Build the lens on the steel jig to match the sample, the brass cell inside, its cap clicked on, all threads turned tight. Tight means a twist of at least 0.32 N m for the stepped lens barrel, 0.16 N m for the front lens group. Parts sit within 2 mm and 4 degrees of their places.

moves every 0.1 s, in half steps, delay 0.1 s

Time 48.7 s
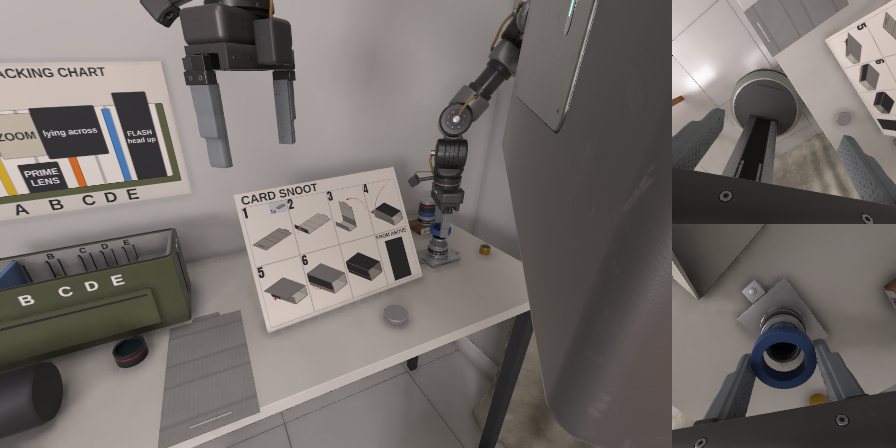C526 R574600444500600500506500600056e609479441 L480518337500600500541500591110e467413284

hold
R500510500
R500518500
R499520498
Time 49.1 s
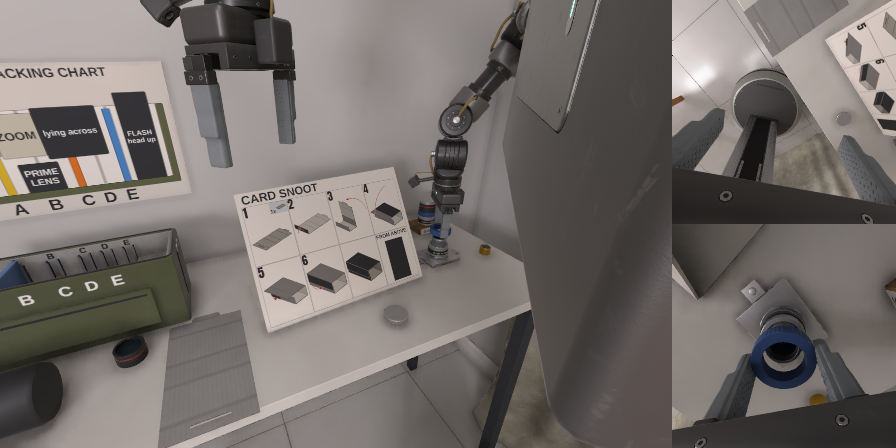C526 R574602444500600500506500600056e608480441 L480518337500600500541500591110e467413284

R499514498
R499508498
R497504499
R499500498
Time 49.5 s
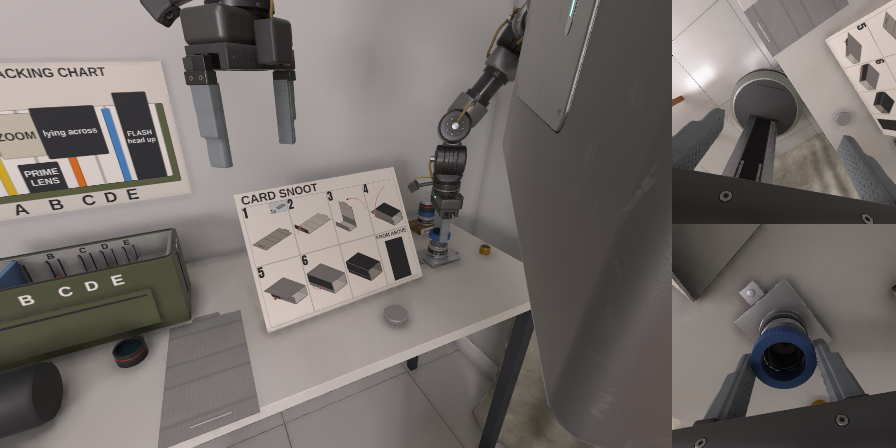C526 R574604444500600500506500600056e607482441 L480518337500600500541500591110e467413284

R503500496
R504500500
R504502505
R501506502
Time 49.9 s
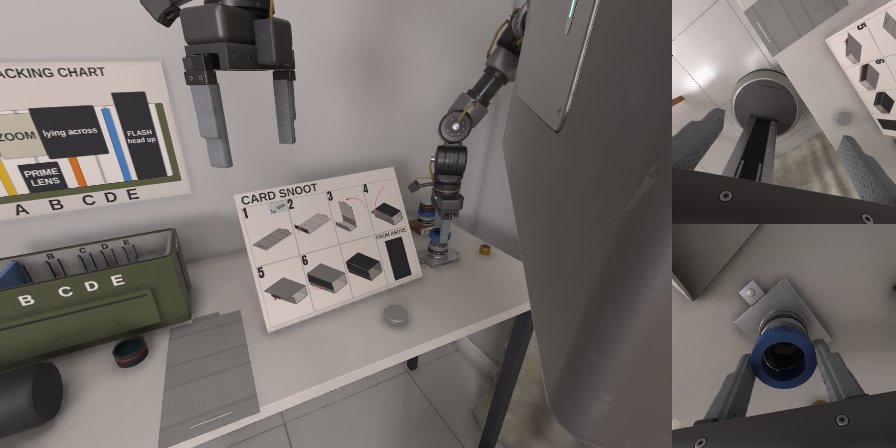C526 R574604444500600500506500600056e607482441 L480518337500600500541500591110e467413284

R500512500
R499516498
R499516498
R499516498
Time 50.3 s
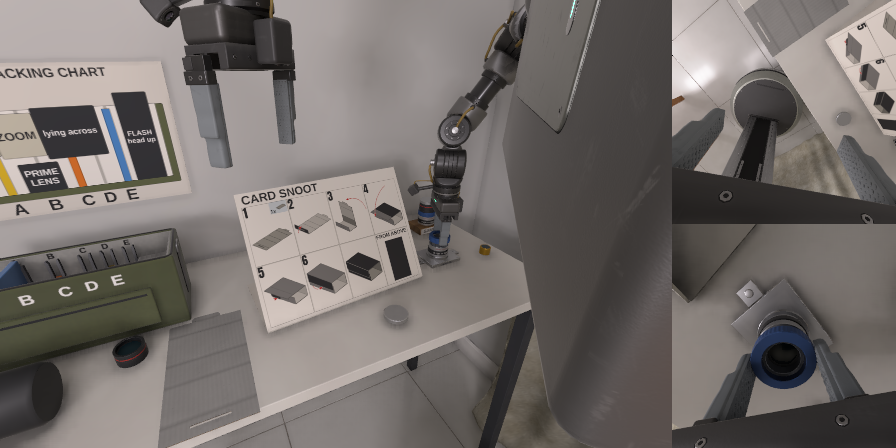C526 R574607444500600500506500600056e605483441 L480518337500600500541500591110e467413284

R500518500
hold
hold
hold
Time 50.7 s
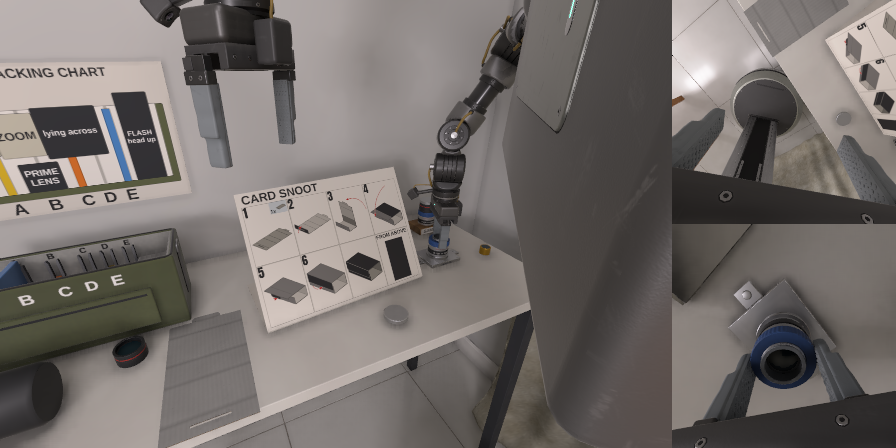C526 R574609444500600500506500600056e604485442 L480518337500600500541500591110e467413284

R499500498500500500522
hold
hold
R500500500
hold
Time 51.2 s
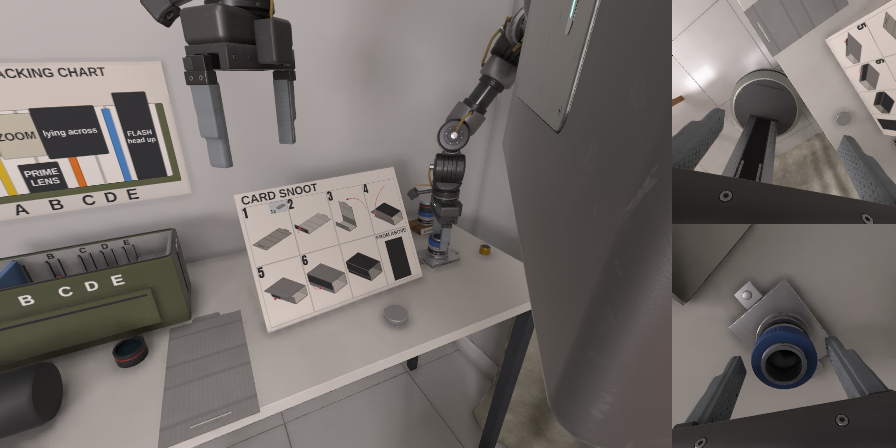C526 R574609444500600500506500600078e604485442 L480518337500600500541500591110e467413284

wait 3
R502484499
R512470501500500500493
R543470506
R579484511500500500486
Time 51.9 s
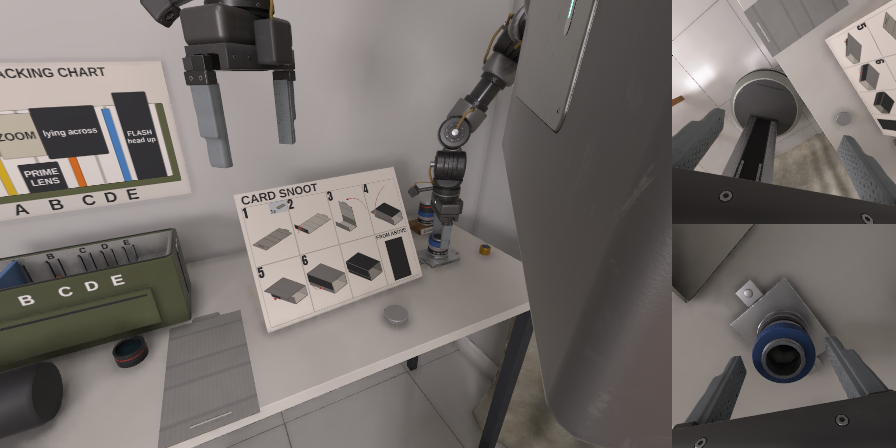C526 R575606444500600500506500600072e608481441 L479518337500600500541500591110e467413284

R604504512
R611518513500500500493
R609524514
R604522514501500502497
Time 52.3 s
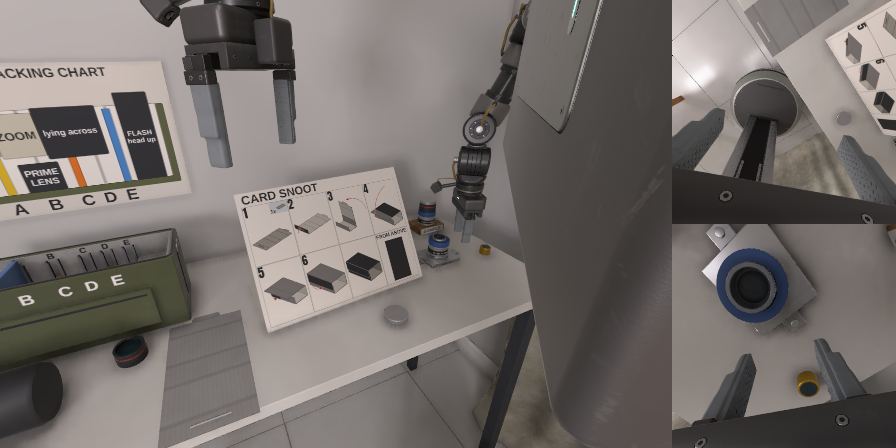C526 R596607446501600500506500600057e612477439 L480518337500600500541500591110e467413284

R580516510
R554510507500500500500
R523504502
R509502500
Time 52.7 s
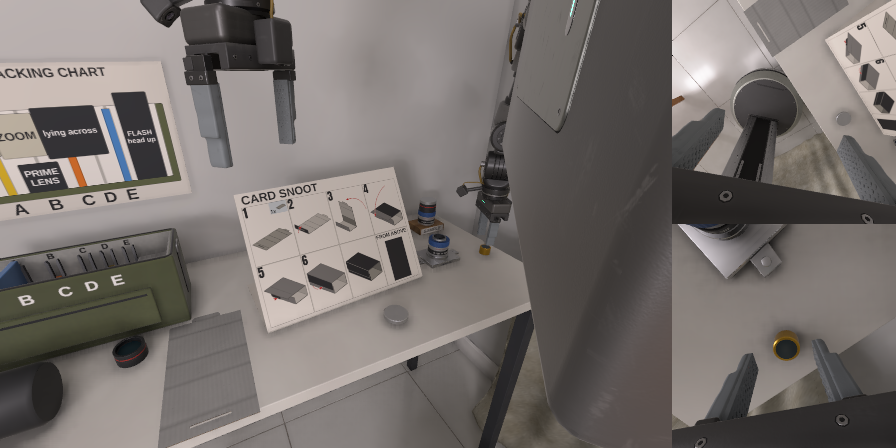C526 R610610448500600500506500600054e613478439 L480518337500600500541500591110e467413284

hold
hold
hold
R498512501
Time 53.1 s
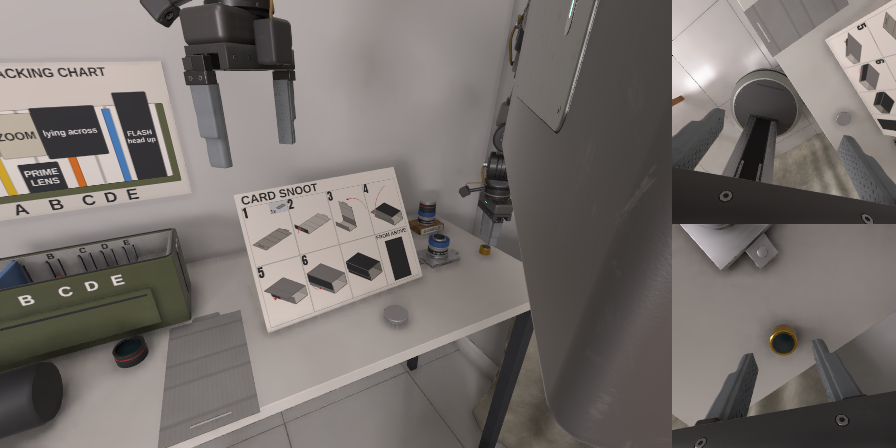C526 R611610448500600500506500600054e613478439 L480518337500600500541500591110e467413284

R498526501500500500490
R497536499
R500534500
R500524500
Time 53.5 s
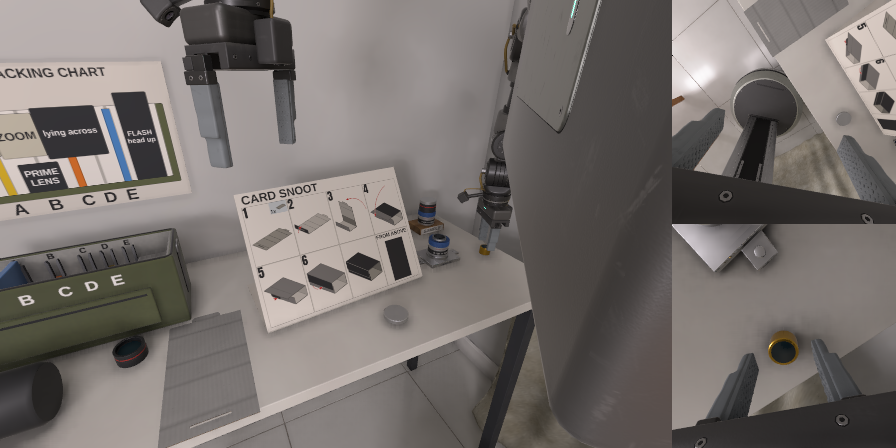C526 R611617448500600500506500600044e610484440 L480518337500600500541500591110e467413284

R500514500
hold
hold
hold
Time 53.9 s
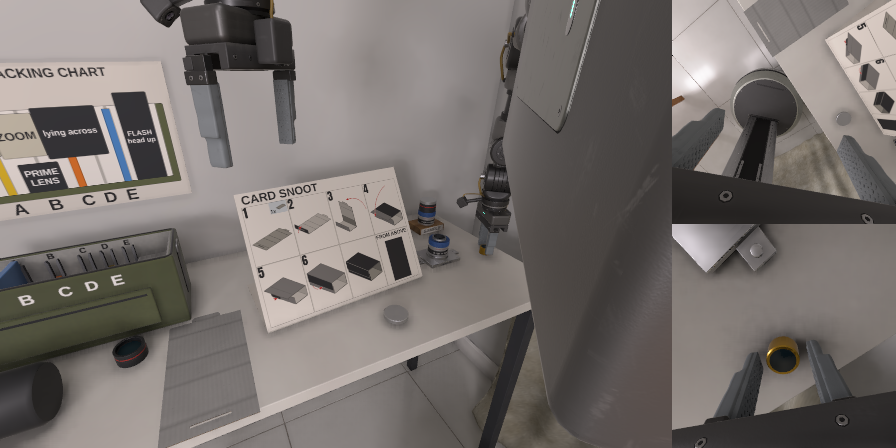C526 R611618448500600500506500600044e609486440 L480518337500600500541500591110e467413284

R500500500500500500460
R500500500500500500460
R500500500500500500460
R499500498500500500465
hold
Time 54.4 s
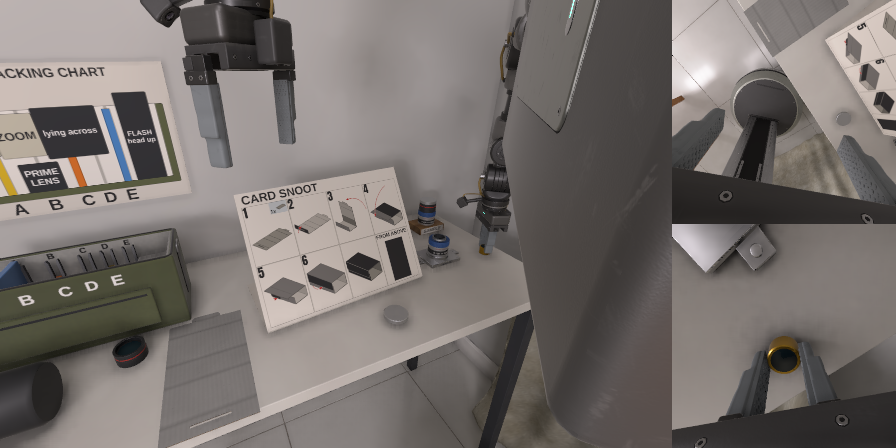C526 R611618449500600500506500600029e609486440 L480518337500600500541500591110e467413284

hold
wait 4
R500486500
R495468498
R474448497
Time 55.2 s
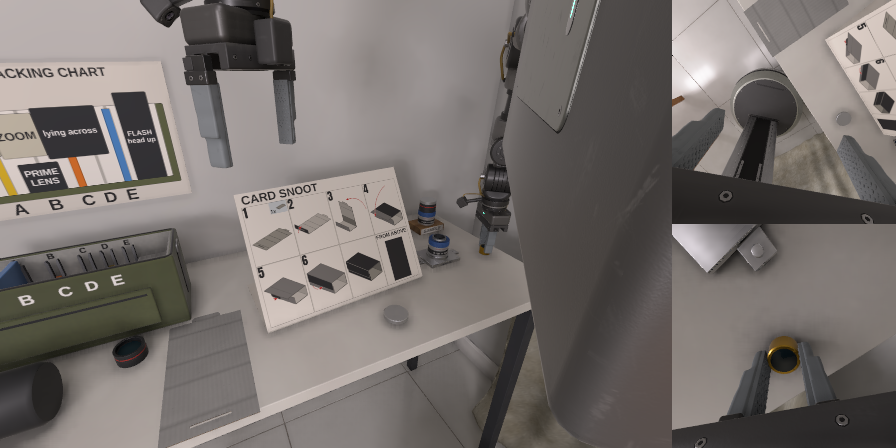C526 R610617448500600500506500600028e610483439 L480518337500600500541500591110e467413284

R446436493
R424436490
R411444485
R402452485
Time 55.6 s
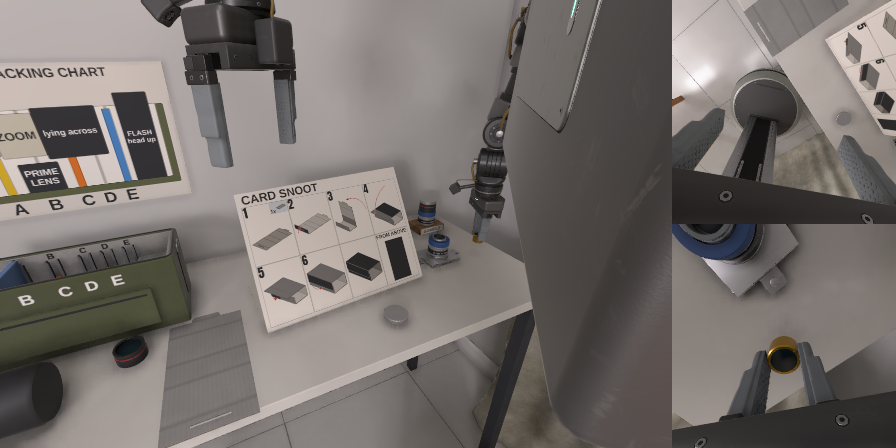C526 R599605447500600500506500600028e614474439 L480518337500600500541500591110e467413284

R403454487
R405458488
R412466489
R440492491
